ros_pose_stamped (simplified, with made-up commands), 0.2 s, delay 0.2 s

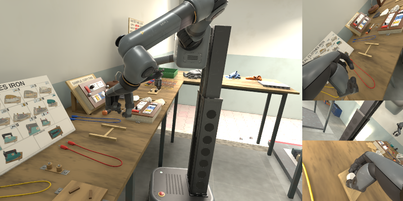R 211 -555 28, 0 0 -100, -29 96 0, 20, tips 17 25 124, 25 61 125, 6 63 125, -13 40 67. L 349 607 201, 0 -1 -100, -77 64 0, 11, tips 17 -27 108, 26 -66 109, 6 -44 75, -13 -40 67. Base. Camera 233 1245 463, 2 -95 -30, -100 -4 6
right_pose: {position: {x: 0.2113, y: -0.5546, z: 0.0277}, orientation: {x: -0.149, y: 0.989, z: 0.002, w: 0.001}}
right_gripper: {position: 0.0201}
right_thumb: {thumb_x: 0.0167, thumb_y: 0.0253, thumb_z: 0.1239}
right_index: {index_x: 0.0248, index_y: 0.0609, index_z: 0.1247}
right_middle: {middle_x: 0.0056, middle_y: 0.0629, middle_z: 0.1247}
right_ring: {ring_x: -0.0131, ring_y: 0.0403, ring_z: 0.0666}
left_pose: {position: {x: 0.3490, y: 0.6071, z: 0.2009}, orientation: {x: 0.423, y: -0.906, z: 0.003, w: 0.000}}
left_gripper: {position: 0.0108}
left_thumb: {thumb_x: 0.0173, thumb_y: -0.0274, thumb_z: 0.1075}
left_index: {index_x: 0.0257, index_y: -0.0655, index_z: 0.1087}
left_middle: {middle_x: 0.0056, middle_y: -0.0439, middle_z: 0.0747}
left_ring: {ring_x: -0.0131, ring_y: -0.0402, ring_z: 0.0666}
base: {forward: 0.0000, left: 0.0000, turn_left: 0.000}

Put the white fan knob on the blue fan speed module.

right_pose: {position: {x: 0.2115, y: -0.5547, z: 0.0485}, orientation: {x: -0.149, y: 0.989, z: 0.002, w: 0.001}}
right_gripper: {position: 0.0038}
right_thumb: {thumb_x: 0.0176, thumb_y: 0.0375, thumb_z: 0.1209}
right_index: {index_x: 0.0248, index_y: 0.0568, index_z: 0.1233}
right_middle: {middle_x: 0.0056, middle_y: 0.0576, middle_z: 0.1226}
right_ring: {ring_x: -0.0132, ring_y: 0.0403, ring_z: 0.0616}
left_pose: {position: {x: 0.3490, y: 0.6070, z: 0.2010}, orientation: {x: 0.423, y: -0.906, z: 0.003, w: 0.000}}
left_thumb: {thumb_x: 0.0172, thumb_y: -0.0274, thumb_z: 0.1075}
left_index: {index_x: 0.0256, index_y: -0.0656, index_z: 0.1087}
left_middle: {middle_x: 0.0056, middle_y: -0.0439, middle_z: 0.0748}
left_ring: {ring_x: -0.0131, ring_y: -0.0402, ring_z: 0.0667}
